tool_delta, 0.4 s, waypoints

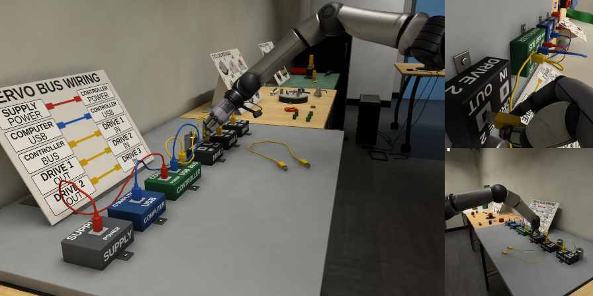R -47 313 1097, -62 76 20, -30 1 -95, 2, tips 12 29 105, 13 50 106, 6 37 53, -8 36 47. Base. Camera 1209, 0 31 95, 100 0 0

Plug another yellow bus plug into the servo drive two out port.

R501499502499500499498t503523491i504477489r500500500 B500500500
